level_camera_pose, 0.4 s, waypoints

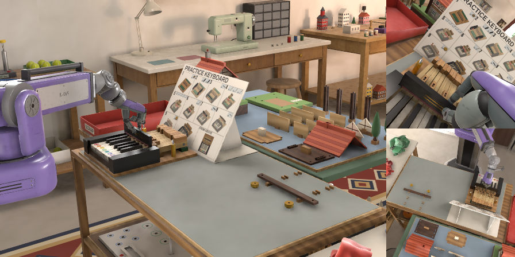R -226 603 1832, 3 100 2, 85 -4 52, 0, tips 16 42 121, 16 62 122, 7 32 70, -8 28 64, -17 31 56. Base. Camera 714, -1 31 95, 100 4 0
R444651708503600502585496552000t500500500i500500500m500500500r500500500l500500500 B500500500

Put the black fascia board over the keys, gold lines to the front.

R443653708503600502585496552000t502516493i502488497m500500499r500500499l501500501
